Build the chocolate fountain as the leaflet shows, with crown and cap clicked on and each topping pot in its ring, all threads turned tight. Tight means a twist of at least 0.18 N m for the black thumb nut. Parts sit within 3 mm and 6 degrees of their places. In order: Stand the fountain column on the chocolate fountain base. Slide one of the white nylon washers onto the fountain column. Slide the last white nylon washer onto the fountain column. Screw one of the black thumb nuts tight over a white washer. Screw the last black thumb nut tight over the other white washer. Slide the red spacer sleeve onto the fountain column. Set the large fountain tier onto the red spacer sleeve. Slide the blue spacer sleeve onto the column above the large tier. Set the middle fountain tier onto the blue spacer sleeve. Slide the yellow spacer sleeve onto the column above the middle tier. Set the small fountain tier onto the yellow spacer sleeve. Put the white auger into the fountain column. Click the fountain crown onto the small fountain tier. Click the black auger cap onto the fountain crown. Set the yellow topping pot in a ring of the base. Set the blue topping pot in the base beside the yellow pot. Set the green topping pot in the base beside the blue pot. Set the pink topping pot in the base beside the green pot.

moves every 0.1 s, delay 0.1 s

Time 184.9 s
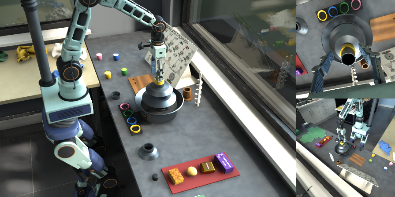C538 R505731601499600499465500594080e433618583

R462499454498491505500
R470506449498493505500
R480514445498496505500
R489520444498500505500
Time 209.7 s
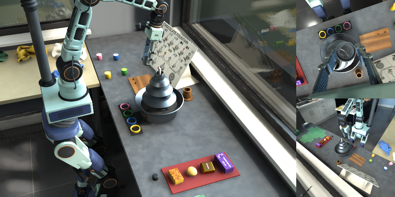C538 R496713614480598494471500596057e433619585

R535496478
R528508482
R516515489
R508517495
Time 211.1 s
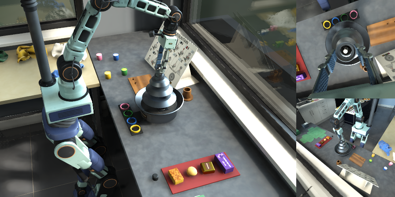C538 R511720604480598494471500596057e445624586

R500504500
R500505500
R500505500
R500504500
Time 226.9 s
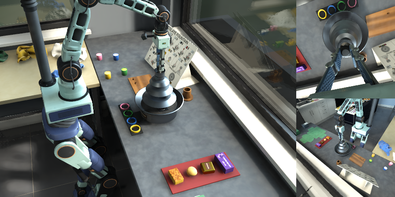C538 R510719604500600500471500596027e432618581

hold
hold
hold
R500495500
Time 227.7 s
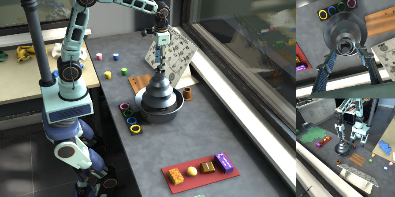C538 R510713605500600500471500596062e430617580

R473483530501498499500
R465493539501498498500
R460503545
R459512545500499499500
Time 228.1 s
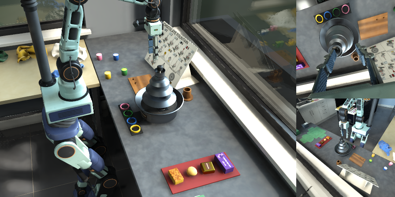C538 R499706616503600501469500595062e421615579

R460519544
R460523543
R462526542
R463529541
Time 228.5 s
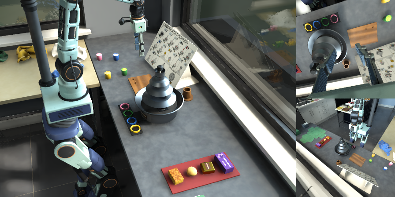C538 R481714636505600501468501595062e416614581

R463531540
R464533539
R464535538
R464537538
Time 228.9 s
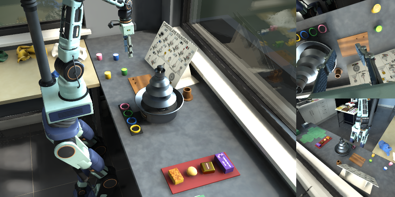C538 R465727653504600501468501595062e420616589

R465538537
R466539536
R468540536501501501500
R469540535
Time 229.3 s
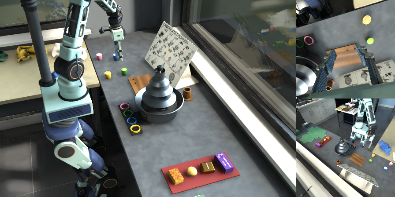C538 R449744669504600501468501595062e425621603

R469542534500500501500
R471543533500500501500
R474543530500501502500
R478539525
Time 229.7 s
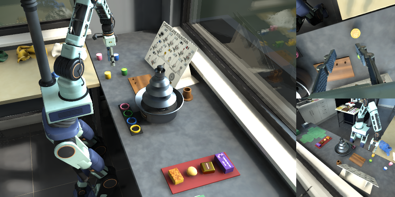C538 R436762684502600500469501595062e427631622

R486529517501500501500
R492518510501500501500
R498507504
R500501501
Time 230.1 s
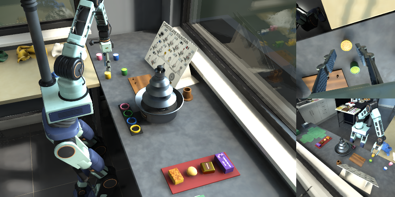C538 R429775692500600499470501595062e426641633

hold
hold
R500513499
R500526499
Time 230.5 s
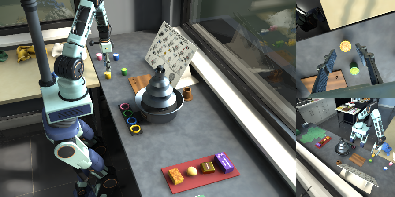C538 R429776692500600500470500595062e427641633

R500530500
R500524500
R500514499
hold
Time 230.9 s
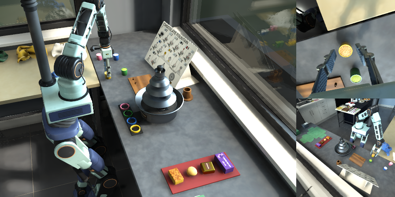C538 R428787692500600500470500595062e427648639

hold
hold
R500500500500500500474
hold
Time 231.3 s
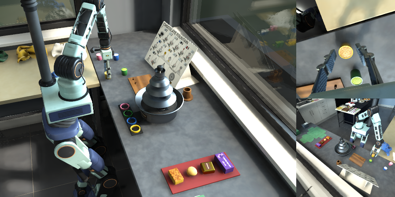C538 R428788692500600500470500595062e427648639

hold
hold
hold
hold
R501496497500500501500
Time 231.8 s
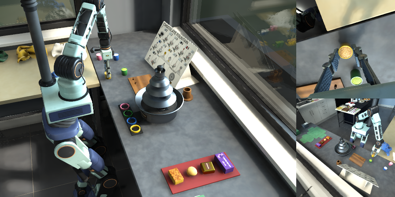C538 R429788692500600500470500595039e427648639

R503489493500501502500
R508479482499502505500
R515471468498502508500
R520469455497501510500
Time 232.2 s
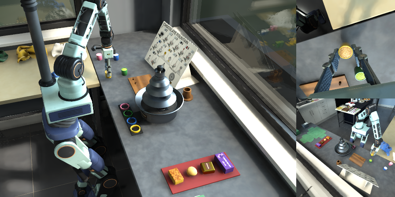C538 R431782686495600499471500596039e430645635

R521471449497501509500
R521474447497500508500e523479454
R522477444497500508500
R523482443497499507500
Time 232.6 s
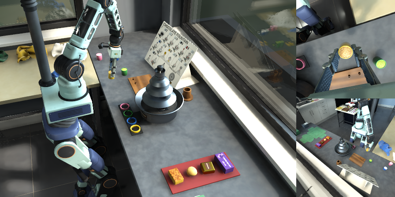C538 R440769664483598496472499596039e441634616

R522485442498498506500
R522488442498498504500
R521491442498498503500
R521494442
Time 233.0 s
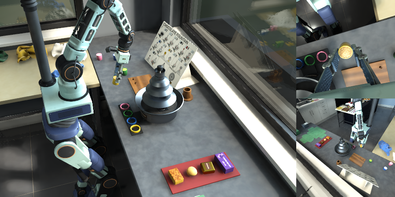C538 R452763636475597493470499595039e445626594

R522497441499498500500
R522501441499497499500
R521504441500497498500
R521507441500498497500
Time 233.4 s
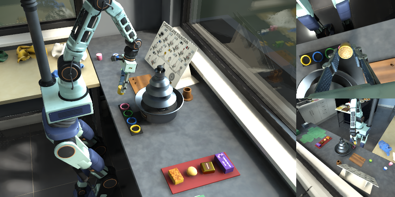C538 R460763613476597492467499594039e443623585

R521510441500499496500
R522514442501500494500
R521518444502500492500
R520522446502502491500
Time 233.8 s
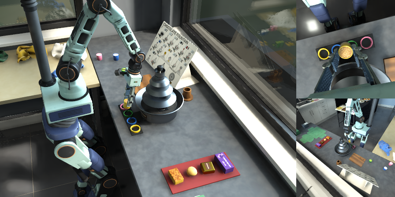C538 R470768588482598495466499594039e444622575

R519525452502504489500
R516524461502504489500
R512520472501504491500
R508513484500503494500
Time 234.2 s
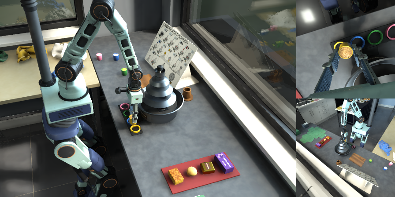C538 R477779568497600500471499596039e451627563

R504505494
R501501499500500499500
hold
hold
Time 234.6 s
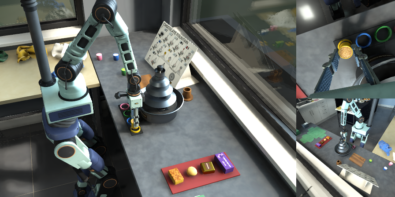C538 R478781566500600500472500596039e452627563

R501505500
R502510499
R502512499
R501511500
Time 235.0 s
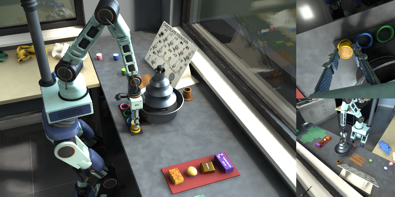C538 R479783566500600500472500596039e454629563

R500507500
hold
hold
R500501500500500500523
hold
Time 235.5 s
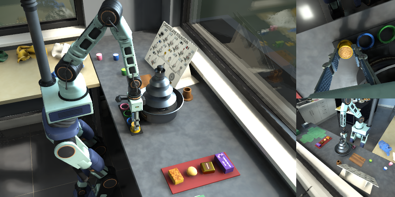C538 R479786566500600500472500596039e457631563

hold
hold
hold
hold
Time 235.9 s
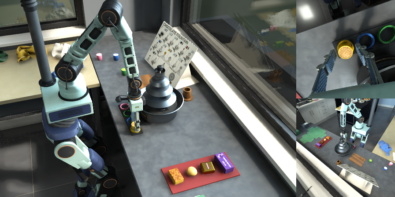C538 R479786566500600500472500596062e458631563

R500492500
R500479500
R498470507500499500500
R495468518500497500500
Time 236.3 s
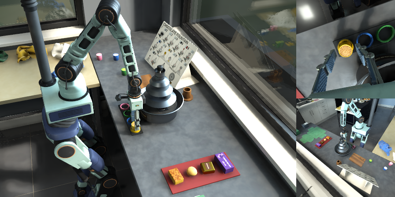C538 R479782566500600500472500596062e453628562

R491471532500495500500
R486474547500492501500
R484480556500490501500
R483485559501490500500
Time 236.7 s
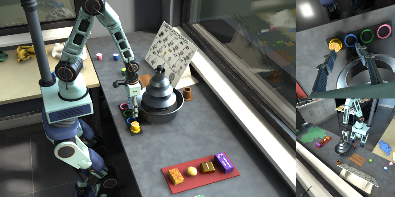C538 R475769579500600500465500594062e439620569

R482488561501490499500e486495517
R482491562502490499500e492498517
R483493562502490499500e496500519
R484495562502490499500e499502520
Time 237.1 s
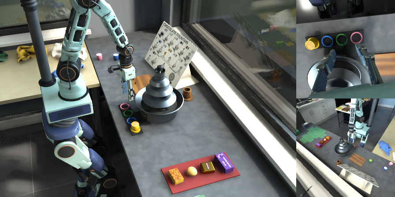C538 R466763608502600500450501586062e431617580

R483496563502490499500e502504521
R483496563503490498500
R484497562503490498500
R484498562503491498500
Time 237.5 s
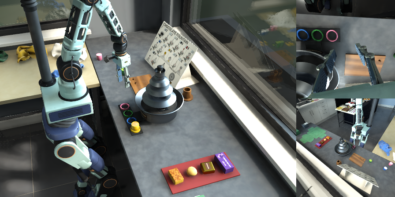C538 R459761631504600502439501579062e431619588

R485500562504491497500
R485500561505491497500
R485500562505491497500
R486500562505491496500
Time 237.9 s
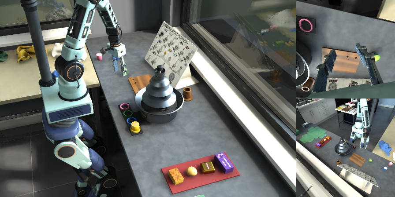C538 R452760658508599507428500570062e433622600

R486501560506491496500
R486502561507491495500
R488503561507492495500
R488503562508492495500e496517530
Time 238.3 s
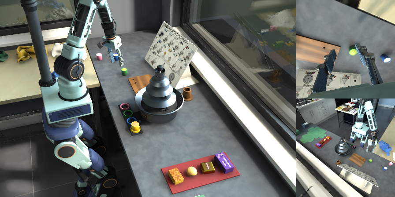C538 R445760685512598516420500559062e432628614

R489504562509492495500
R490506560510492494500
R491508560512492493500
R492511561513492493500
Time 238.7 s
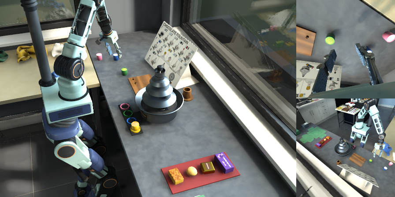C538 R440762712516594529413500550062e428637628

R494515557514493493500
R495520554515494493500
R496522543514494494500
R498520529511495495500
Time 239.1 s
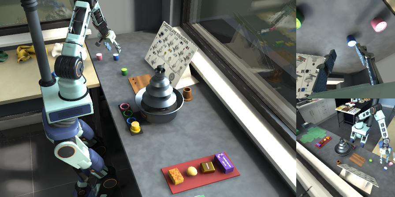C538 R436769737521585548409500541062e416647642

R500512515507497497500
hold
R503500500501500499500
hold
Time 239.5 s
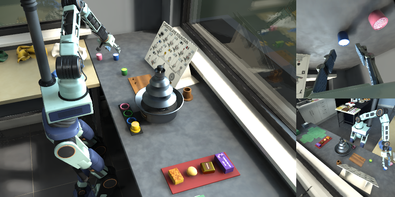C538 R434775745522579558407499536062e399656649

hold
hold
hold
R502500500
hold
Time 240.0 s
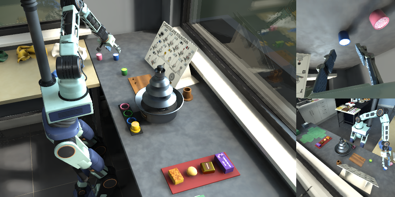C538 R435775745522579558407500536062e398656649

hold
hold
R501513504
R503526509
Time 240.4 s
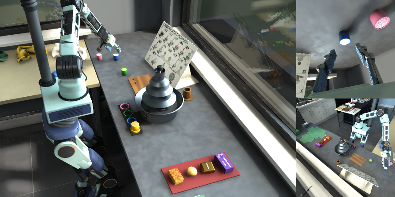C538 R435775745522579558407500536062e398656649

R503530510
R503523508
R501513504
hold
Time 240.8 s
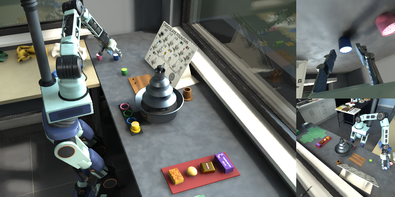C538 R436786749522579557407500536062e398666654

R500500500
hold
hold
hold
R499499500
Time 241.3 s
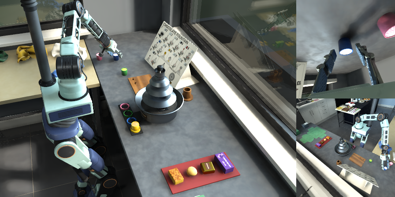C538 R436787749522579558407500536062e397668655

hold
R499500501
hold
hold
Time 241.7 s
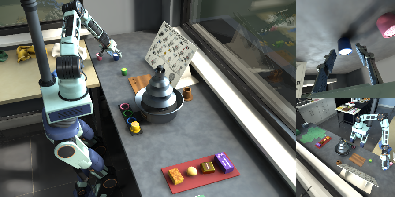C538 R436787749522579558407500536062e397668655

hold
R500500500500500500474
hold
hold
hold
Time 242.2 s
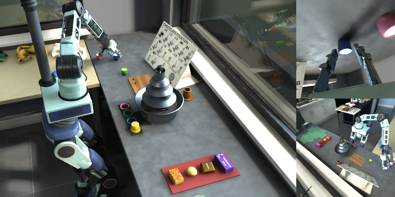C538 R436787749522579558407500536046e397668655

hold
hold
R501492499500499500497
R504477497499497500500
R509467490499493501500
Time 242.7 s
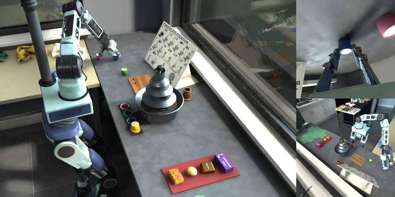C538 R436786749522579558406500535039e398667654

R516467481499487501500
R521472470498482501500e562464468
R523476458498479501500e558467463
R521481447498478501500e543470462
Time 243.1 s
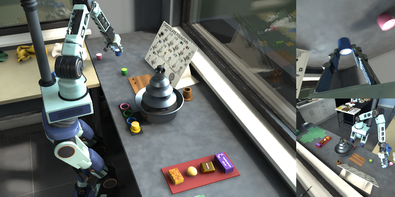C538 R443773741512580559402500519039e418652645

R518486439498479501500e530473465
R514491439499482501500e520478469
R513493438499484501500
R511493437499486501500
